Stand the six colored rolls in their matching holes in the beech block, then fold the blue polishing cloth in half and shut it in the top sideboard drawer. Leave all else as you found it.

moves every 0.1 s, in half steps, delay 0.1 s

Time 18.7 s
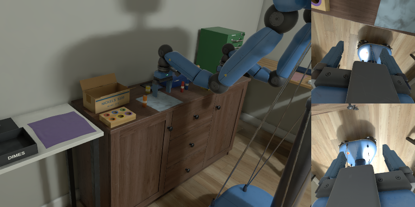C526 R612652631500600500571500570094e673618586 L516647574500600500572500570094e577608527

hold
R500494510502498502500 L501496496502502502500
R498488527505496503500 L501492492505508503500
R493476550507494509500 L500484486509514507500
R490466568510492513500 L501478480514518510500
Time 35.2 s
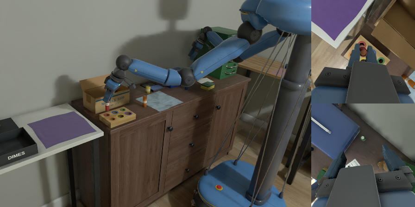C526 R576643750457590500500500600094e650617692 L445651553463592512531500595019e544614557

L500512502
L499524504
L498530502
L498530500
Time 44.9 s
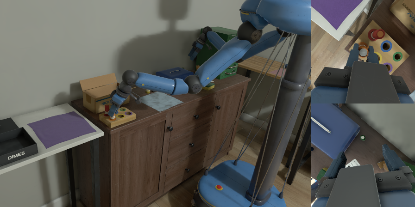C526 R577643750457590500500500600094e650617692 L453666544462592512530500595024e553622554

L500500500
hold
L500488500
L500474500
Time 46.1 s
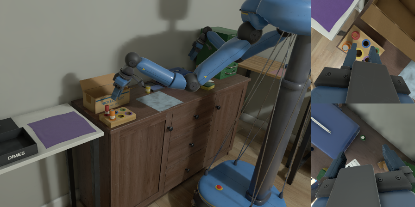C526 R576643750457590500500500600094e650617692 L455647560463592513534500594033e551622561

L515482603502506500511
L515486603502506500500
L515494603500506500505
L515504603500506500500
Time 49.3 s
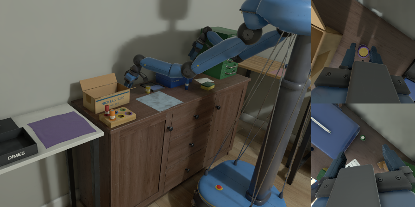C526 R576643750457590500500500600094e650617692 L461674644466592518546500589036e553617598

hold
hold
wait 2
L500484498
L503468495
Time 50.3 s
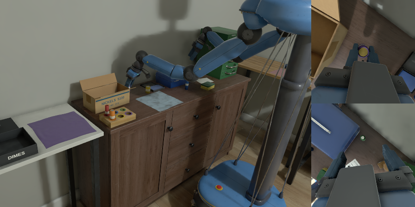C526 R576643750457590500500500600094e650617692 L466665639465592517544500590026e557621595

L562488426500494500500
L563492420500494500500
L560494418500494500500
L556492415500492500500
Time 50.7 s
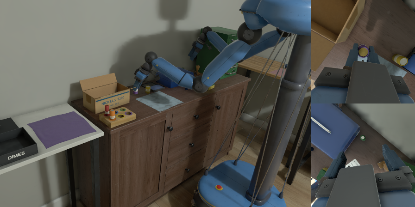C526 R576643750457590500500500600094e650617692 L479663622464592516540500592026e569633586

L541486409500490500500
L526482403500490498500
L505478402500488498500
L491474400498486500500
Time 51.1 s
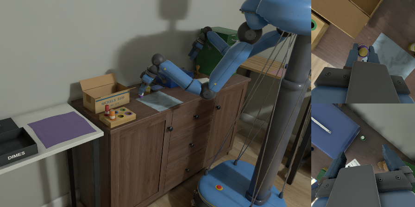C526 R577643750457590500500500600094e650617692 L487660602463592514533499594026e579639577

L479472402498486500500
L471472403500486500500
L465474404500486500500
L464474408500488500500
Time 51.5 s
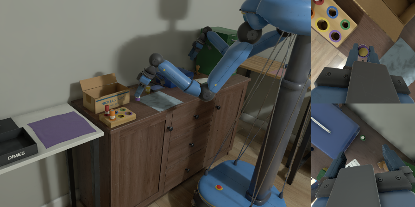C526 R576643750457590500500500600094e650617692 L482654580462592509523499597026e575638571

L464476421498490500500
L466478434498490500500
L474482451500492500500
L483488466500494502500
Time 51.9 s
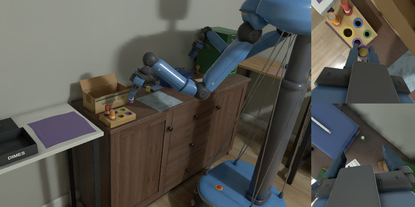C526 R576643749457590500500500600094e650617692 L474649564462592506515500599026e567634565

L491494483
hold
hold
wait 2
L500512502
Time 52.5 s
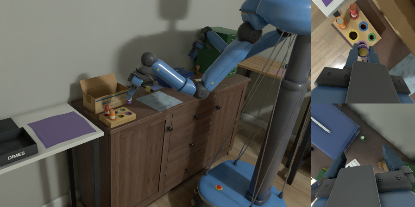C526 R576643750457590500500500600094e650617692 L472649561461592505513500599026e565633563

L502528502
L502544502
L502552502
L503550504
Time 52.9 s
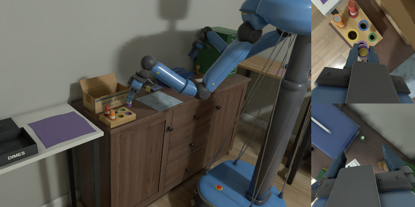C526 R576643750457590500500500600094e650617692 L472655561461592505513500599026e568634564

L500540502
L502536500
L502532500
L502528500
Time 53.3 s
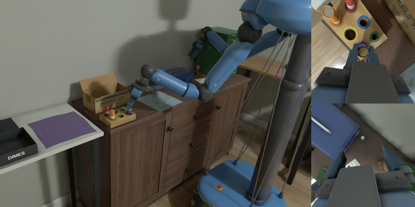C526 R576643750457590500500500600094e650617692 L472665562461592505513500599026e571636564

L502524500
L502514500
hold
hold
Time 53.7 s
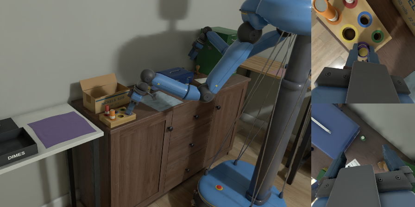C526 R576643750457590500500500600094e650617692 L473671562461592505513500599026e573637564

L500500500500500500510
L500500500500500500509
hold
hold
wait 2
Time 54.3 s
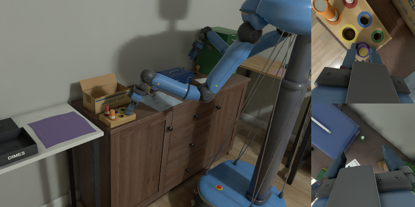C526 R576643750457590500500500600094e650617692 L472671562461592505513500599035e572637564

L502490500
L502474500
L500458502
L503448506500496500500
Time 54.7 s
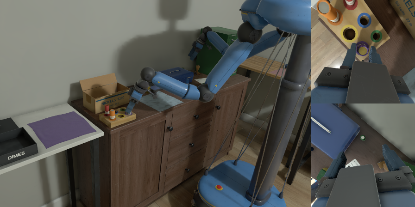C526 R576643750457590500500500600094e650617692 L473667562461592505513500599035e572637564

L511454519500492500500
L519472535500488498500
L528492554500484498504
L537506571500480500500
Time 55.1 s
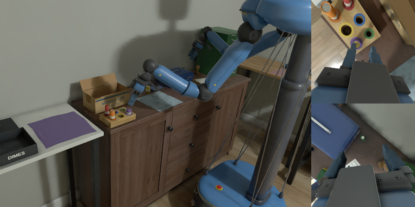C526 R576643749457590500500500600094e650617692 L476659567461592502506500600035e571636566

L541512585500478500508
L540512591500476500500
L536510594500474500504
L533506596500474500500
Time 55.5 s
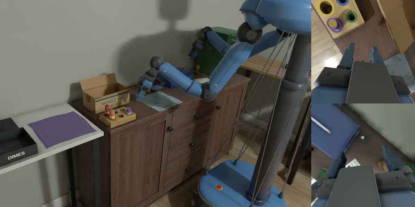C526 R577643750457590500500500600094e650617692 L484661586461592495488500599047e578640574

L527502599502474500504
L525500601502474500500
L523500600500476500504
L521502600500476500500
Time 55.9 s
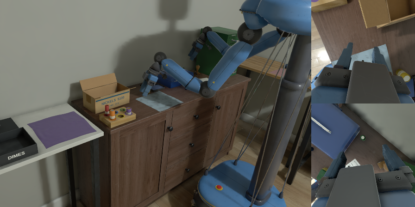C526 R576643750457590500500500600094e650617692 L491662609463592488468500595055e579639583

L521502600502474500500
L521502602502474500500
L519504602500476500500
L519502600500476500500
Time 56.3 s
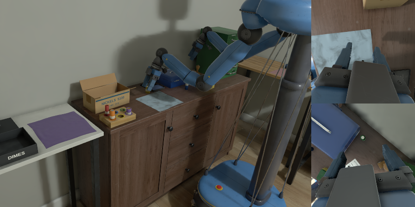C526 R576643750457590500500500600094e650617692 L495663631466592480450500587055e576634595

L518500594502476500500
L515502585502478500500
L512502569502484500500
L509502549502488500500
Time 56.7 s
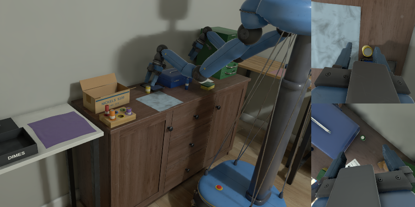C526 R576643750457590500500500600094e650617692 L499663651470592475436500577055e572625609

L506502529
L501500510500498500500
hold
hold
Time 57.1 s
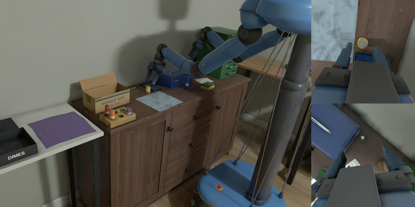C526 R576643750457590500500500600094e650617692 L500664657471592473433500574055e571621614

L497510496502500500496
L495522493500500500490
L492532489
L490536487500500500487
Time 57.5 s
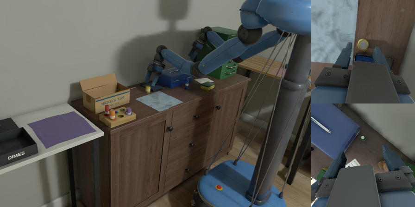C526 R577643750457590500500500600094e650617692 L499667656471592474433500574050e571621614

L490532489
L493522491
L497512494
hold
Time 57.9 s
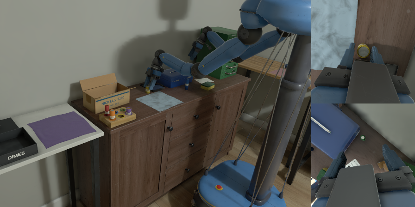C526 R576643750457590500500500600094e650617692 L497673653471592473433500574042e570622612

hold
L500498502500500500460
L500498500500500500460
L500498500500500500460
hold
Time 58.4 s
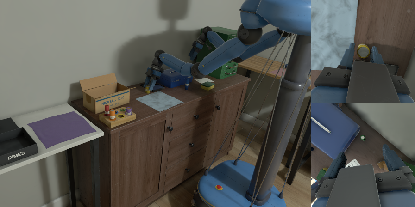C526 R576643750457590500500500600094e650617692 L497673654471592474433500574042e570622612

L500500500500500500468
hold
hold
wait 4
L500482498
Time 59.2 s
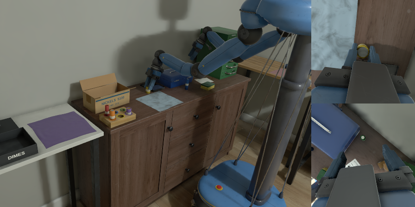C526 R576643750457590500500500600094e650617692 L497674653471592473433500574030e570622612

L499466494
L497458478500502500500
L496460458500504500500
L494470432500504500500
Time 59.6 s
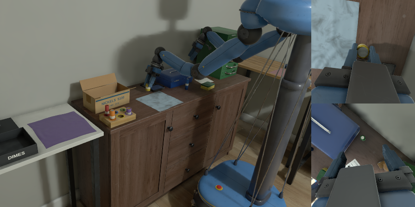C526 R576643750457590500500500600094e650617692 L496667650471592474434500575030e570623611

L491482412500504500500
L491490400500504500500
L492490396
L494488396498502500500
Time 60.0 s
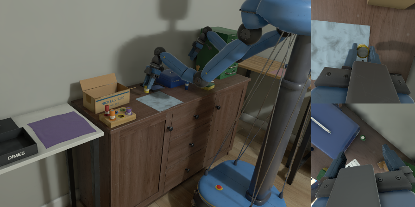C526 R576643750457590500500500600094e650617692 L495663631470592476436500577030e573630600

L494484396498504500500
L494480396498504500500
L490476396500504500500
L481476398500504500500
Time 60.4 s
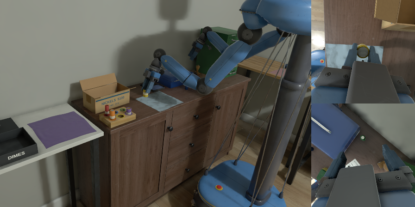C526 R576643750457590500500500600094e650617692 L493660607470592476438500579030e576636589

L471478401498504500500
L461480405498506500500
L454480408
L448480411500504502500
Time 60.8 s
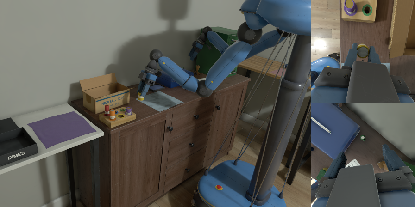C526 R576643750457590500500500600094e650617692 L486656586469592477442500581030e574637580

L444480411500504502500
L441480414500504500500
L441478418500504500500
L446478425498504502500
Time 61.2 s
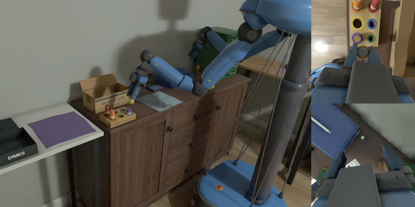C526 R576643750457590500500500600094e650617692 L473652566468592479444500583030e565633573

L454482434498504502500
L466486450500504500500
L479490467
L489494483
